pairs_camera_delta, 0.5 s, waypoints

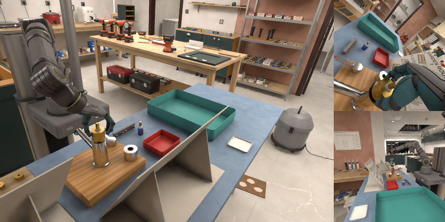R -219 67 671, -6 88 47, 90 -16 41, 43, tips 12 11 104, 21 67 106, 5 66 105. Base. Camera 560, 6 -88 -47

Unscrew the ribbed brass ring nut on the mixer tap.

position x=-2 y=-1 z=+0 rotation rx=-4.4 ry=+58.6 rz=+31.6 grip=+4 thumb thumb_x=+0 thumb_y=-2 thumb_z=+1 index index_x=-1 index_y=+1 index_z=+0 middle middle_x=+0 middle_y=+3 middle_z=+0 | base forward=+0 left=+0 turn_left=+0.0
